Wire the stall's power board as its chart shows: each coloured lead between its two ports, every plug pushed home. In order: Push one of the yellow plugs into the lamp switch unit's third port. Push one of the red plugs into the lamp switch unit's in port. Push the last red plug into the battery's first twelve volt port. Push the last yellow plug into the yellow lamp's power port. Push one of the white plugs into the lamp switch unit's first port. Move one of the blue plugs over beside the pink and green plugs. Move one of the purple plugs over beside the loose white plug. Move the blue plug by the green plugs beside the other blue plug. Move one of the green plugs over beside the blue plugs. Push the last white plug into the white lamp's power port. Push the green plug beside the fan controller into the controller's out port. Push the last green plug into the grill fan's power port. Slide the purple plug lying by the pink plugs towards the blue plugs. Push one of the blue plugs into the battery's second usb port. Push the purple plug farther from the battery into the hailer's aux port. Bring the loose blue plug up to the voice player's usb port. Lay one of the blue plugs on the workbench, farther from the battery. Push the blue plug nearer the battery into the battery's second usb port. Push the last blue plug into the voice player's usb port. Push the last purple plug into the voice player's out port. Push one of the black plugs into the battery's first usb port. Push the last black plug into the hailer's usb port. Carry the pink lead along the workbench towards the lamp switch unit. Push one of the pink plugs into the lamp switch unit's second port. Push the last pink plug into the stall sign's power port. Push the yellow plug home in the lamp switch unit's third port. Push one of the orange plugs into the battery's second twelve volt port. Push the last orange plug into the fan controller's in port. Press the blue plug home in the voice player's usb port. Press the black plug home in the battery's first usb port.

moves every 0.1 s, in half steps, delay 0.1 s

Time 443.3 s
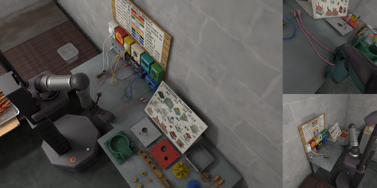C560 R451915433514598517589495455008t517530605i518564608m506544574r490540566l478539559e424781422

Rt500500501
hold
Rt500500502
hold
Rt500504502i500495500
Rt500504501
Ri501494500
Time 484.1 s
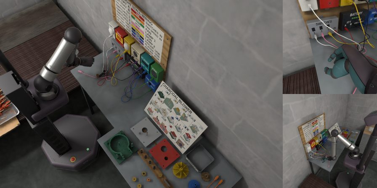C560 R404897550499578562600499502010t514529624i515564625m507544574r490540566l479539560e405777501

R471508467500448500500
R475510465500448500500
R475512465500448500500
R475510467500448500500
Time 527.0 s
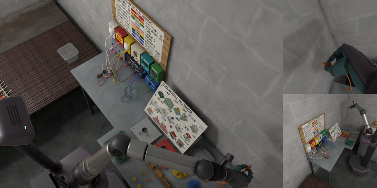C560 R621774307567553552561500421001t517535625i516557625m507545563r490543556l478542551e484758328

hold
hold
hold
hold
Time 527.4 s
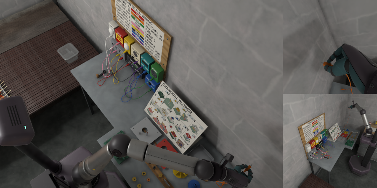C560 R621774307567553552561500421001t517535625i516557625m507545563r490543556l478542551e484758328

hold
hold
R497494499
R497492499
R497486499
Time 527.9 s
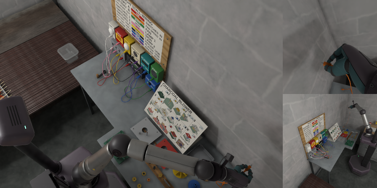C560 R621774307567553552561500421001t517535625i516557625m507545563r490543556l478542551e484758328

R497482499
R496474502
R496466502
R494458500
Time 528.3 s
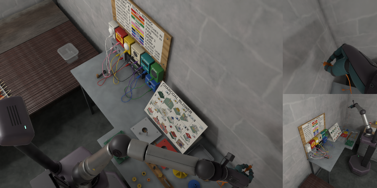C560 R621772307567553552561500421001t517535625i516557625m507545563r490543556l478542551e484758328

R490452498
R484446498
R479440496
R471434497500498500500
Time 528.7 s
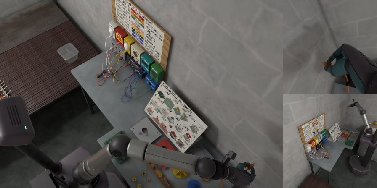C560 R620765307567553552561500421001t517535625i516557625m507545563r490543556l478542551e484758327

R464430496
R457426496500496500500
R449424497500494500500
R440422501500494500500
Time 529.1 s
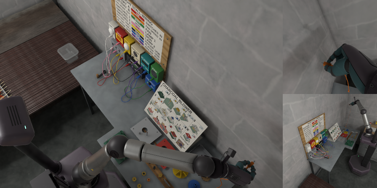C560 R615755307566553553562500422001t517535625i516557625m507545563r490543556l478542551e481756326

R433424506500492500500
R425428512500492500500
R416432517500492500500e440468506
R410440522500492500500
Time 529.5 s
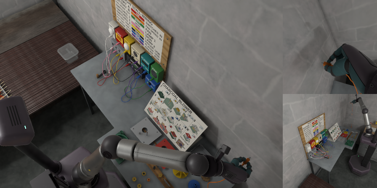C560 R606743308564553555565500424001t517535625i516557625m507545563r490543556l478542551e475752325

R401446528498490501500
R397452534499490503500
R391458539499492503500
R389464546499492503500t502517495i503484494
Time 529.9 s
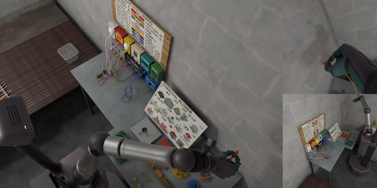C560 R591735312562553558568500427001t517535625i516557625m507545563r490543556l478542551e462746326

R388470553498492501500t503519493i504481492
R386476560498492501500t503522492i504478491
R387480562499492503500t503524490i502475488
R391484565499492503500t504526489i502472486
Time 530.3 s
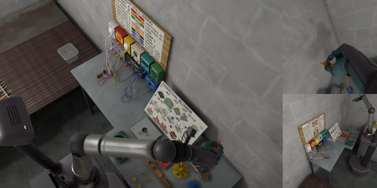C560 R574729320559554560571499430000t517536625i520557626m507545563r490543556l478542551e443741322

R398486566499492503500t504528487
R403490564498492501500t503528488
R411490563498492501500
R418492558498492501500t501524490i505475488
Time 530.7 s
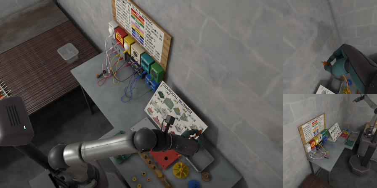C560 R558727331556555562574500433000t519536625i516557625m507545562r490543556l478542551e428740309

R425492553t500521492i504479491
R433494547499496503500t499513496i502486495
R440494542t499512496
R451496538
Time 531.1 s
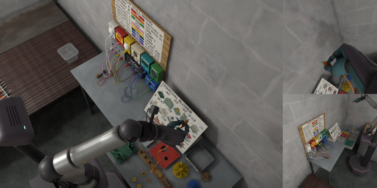C560 R545726340554555563576500435000t518536625i516557626m507545562r490543556l478542551e421742300

R457496531
R465496525
R472496520
R479498513
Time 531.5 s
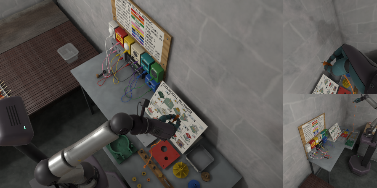C560 R538726345553556563576500435001t518535625i516557626m507545562r490543556l478542551e418743297

R489500509
R493500505
hold
hold
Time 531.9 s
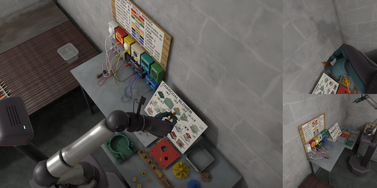C560 R535725347553556563576500436001t518535625i516557626m507545562r490543556l478542551e417743296

hold
hold
hold
R501500497
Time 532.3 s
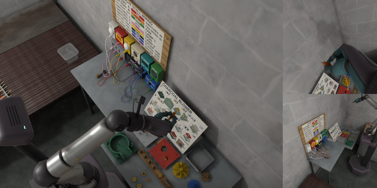C560 R535725348553556564577500436001t518535625i516557626m507545562r490543556l478542551e417743296

R503502497
hold
Rt499513496
R501500497
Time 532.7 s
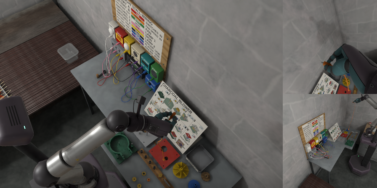C560 R535725347553556564577500436001t518535625i516557626m507545562r490543556l478542551e417743296

hold
hold
hold
hold
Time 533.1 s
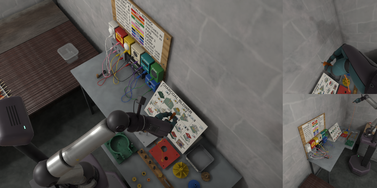C560 R535726347553556564577500436001t517535625i516557626m507545562r490543556l478542551e417743296

B500504500
B500512500
B500522500
B499532500
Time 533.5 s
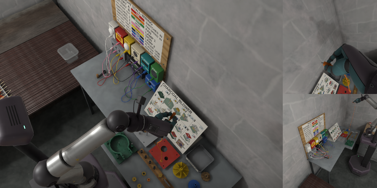C560 R535726348553556564577501436001t517535625i516557626m507545562r490543556l478542551e416743298

B499540500
B499548500
B499555499
B499561499
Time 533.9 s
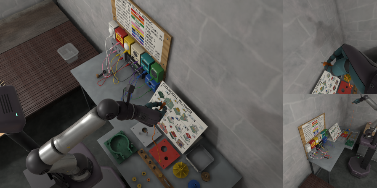C560 R524726361553556564577500436001t517535625i516557626m507545562r490543556l478542551e406743310

B499565500
B499569500
B499571499
B499572499
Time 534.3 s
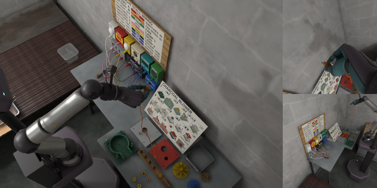C560 R507726382553556564576500436001t517535625i516557626m507545562r490543556l478542551e389743331

B499572500
B499570500
B499567500
B499563499
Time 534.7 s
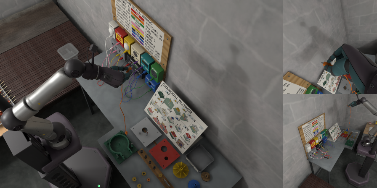C560 R488725405553556563576500435001t517535625i516557626m507545562r490543556l478542551e370743354

B499557499
B499551500
B499543500
B499535500
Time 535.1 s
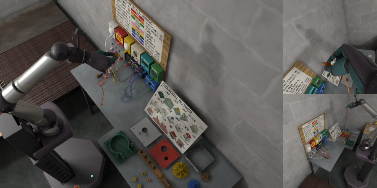C560 R473725424554556563576500435001t517535625i516557626m507545562r490543556l478542551e355743373

B499526500
B500517500
B500508500
R503500497 B504508500
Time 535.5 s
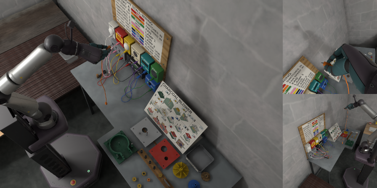C560 R465725433554556563576500435001t517535625i516557626m507545562r490543556l478542551e347743383

B511517500
B519530500
B525541500
B530548500
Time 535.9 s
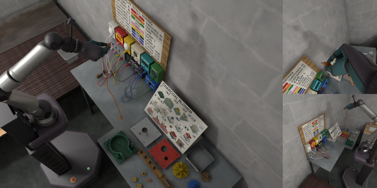C560 R465725439553556564576501435001t517535625i516557626m507545562r490543556l478542551e346743390

B532551500
B531550500
B527544500
B521534500
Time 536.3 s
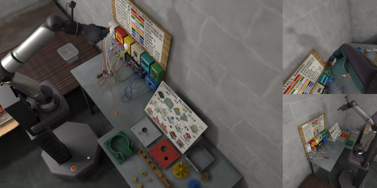C560 R462726466553556563576500435001t517535625i516557626m507545562r490543556l478542551e343743415

B514522500
B506510500
hold
hold
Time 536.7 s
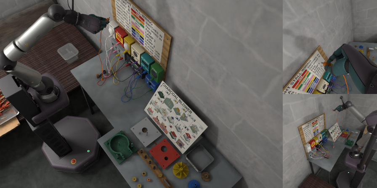C560 R461726478554556563576500435001t517535625i516557626m507545562r490543556l478542551e342743427

hold
hold
hold
hold
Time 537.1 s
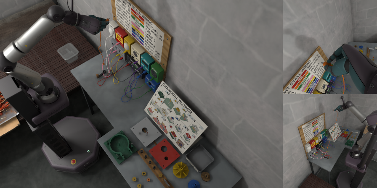C560 R461725477553556563576500435001t517535625i516557626m507545562r490543556l478542551e342743427

hold
hold
hold
hold
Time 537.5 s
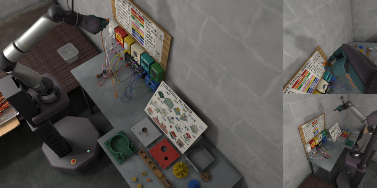C560 R461725477553556563576500435001t517535625i516557626m507545562r490543556l478542551e342743427

hold
hold
hold
hold
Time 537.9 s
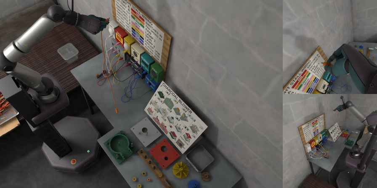C560 R461725477553556563576500435001t517535625i516557626m507545562r490543556l478542551e342743427

hold
hold
hold
hold
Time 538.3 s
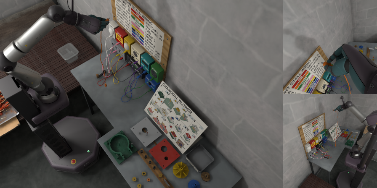C560 R461725477553556563576500435001t517535625i516557626m507545562r490543556l478542551e342743427

hold
hold
hold
hold
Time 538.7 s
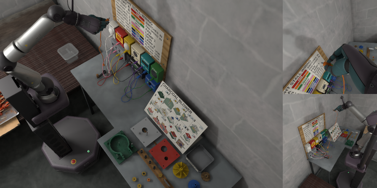C560 R461725477553556563576500435001t517535625i516557626m507545562r490543556l478542551e342743427

hold
hold
hold
hold
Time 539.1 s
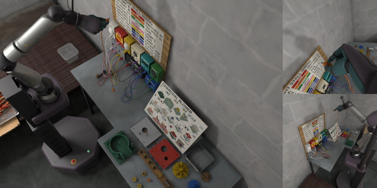C560 R461725477553556563576500435001t517535625i516557626m507545562r490543556l478542551e342743427

hold
hold
hold
hold
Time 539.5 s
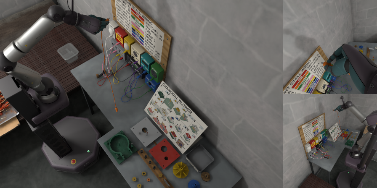C560 R461725477553556563576500435001t517535625i516557626m507545562r490543556l478542551e342743427

hold
hold
hold
hold
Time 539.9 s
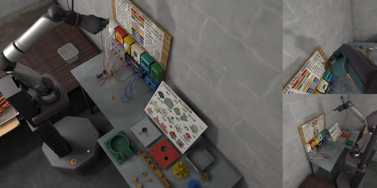C560 R461725477553556563576500435001t517535625i516557626m507545562r490543556l478542551e342743427

hold
hold
hold
hold
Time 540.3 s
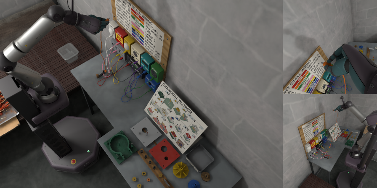C560 R461725477553556563576500435001t517535625i516557626m507545562r490543556l478542551e342743427

hold
hold
hold
hold
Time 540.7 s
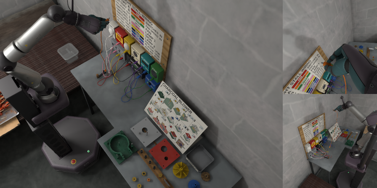C560 R461725477553556563576500435001t517535625i516557626m507545562r490543556l478542551e342743427

hold
hold
hold
hold
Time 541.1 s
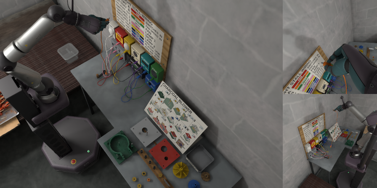C560 R461725477553556563576500435001t517535625i516557626m507545562r490543556l478542551e342743427

hold
hold
hold
hold
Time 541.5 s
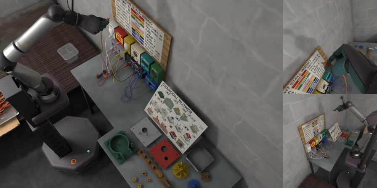C560 R461725477553556563576500435001t517535625i516557626m507545562r490543556l478542551e342743427

hold
hold
hold
hold
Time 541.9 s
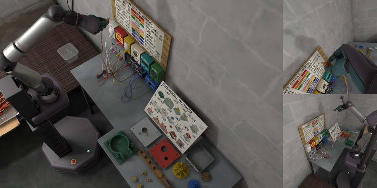C560 R461725477553556563576500435001t517535625i516557626m507545562r490543556l478542551e342743427

hold
hold
hold
hold
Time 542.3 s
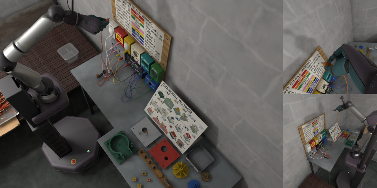C560 R461725477553556563576500435001t517535625i516557626m507545562r490543556l478542551e342743427

hold
hold
hold
hold
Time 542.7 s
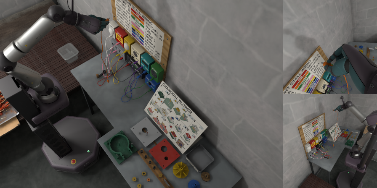C560 R461725477553556563576500435001t517535625i516557626m507545562r490543556l478542551e342743427

hold
hold
hold
hold
